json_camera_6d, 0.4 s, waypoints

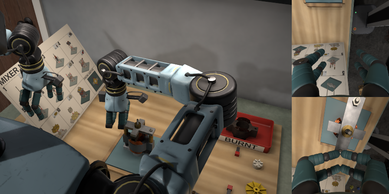R -84 84 899, 1 77 64, -12 63 -76, 1, tips 19 -8 108, 19 9 108, -19 6 108, -19 -7 108. L -307 23 867, 2 77 64, -39 59 -70, 74, tips 18 45 131, 19 -45 131, -19 -45 131, -19 45 131. Base. Camera 780, -1 -77 -64
{"right": {"position": [-0.084, 0.084, 0.899], "rotation": [0.993, 0.065, -0.098, -0.117, 0.634, -0.765], "gripper": 0.001, "thumb": [0.019, -0.008, 0.108], "index": [0.019, 0.009, 0.108], "middle": [-0.019, 0.006, 0.108], "ring": [-0.019, -0.007, 0.108]}, "left": {"position": [-0.307, 0.023, 0.867], "rotation": [0.920, 0.235, -0.314, -0.392, 0.595, -0.702], "gripper": 0.074, "thumb": [0.018, 0.045, 0.131], "index": [0.019, -0.045, 0.131], "middle": [-0.019, -0.045, 0.131], "ring": [-0.019, 0.045, 0.131]}, "base": [0.000, 0.000, 0.000]}

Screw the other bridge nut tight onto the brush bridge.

{"right": {"position": [-0.072, 0.077, 0.911], "rotation": [0.385, 0.581, -0.717, -0.923, 0.255, -0.289], "gripper": 0.000, "thumb": [0.019, -0.007, 0.108], "index": [0.019, 0.005, 0.106], "middle": [-0.019, 0.004, 0.106], "ring": [-0.019, -0.005, 0.106]}, "left": {"position": [-0.306, 0.023, 0.867], "rotation": [0.920, 0.236, -0.314, -0.392, 0.595, -0.702], "gripper": 0.076, "thumb": [0.018, 0.046, 0.131], "index": [0.019, -0.045, 0.131], "middle": [-0.019, -0.045, 0.131], "ring": [-0.019, 0.045, 0.131]}, "base": [0.000, 0.000, 0.000]}
